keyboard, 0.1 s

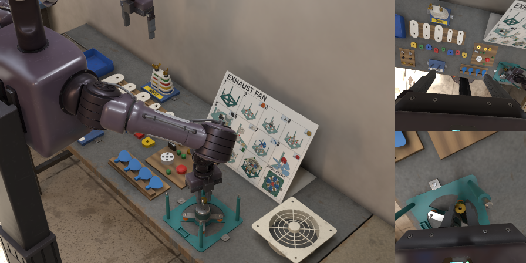R 9 1412 1299, 0 100 0, 90 0 44, 23. L -202 985 1672, 0 100 0, 73 0 -68, 110. Base. Camera 1452, -1 65 76, 100 1 0

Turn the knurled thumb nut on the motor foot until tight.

R> s1 e12 x3
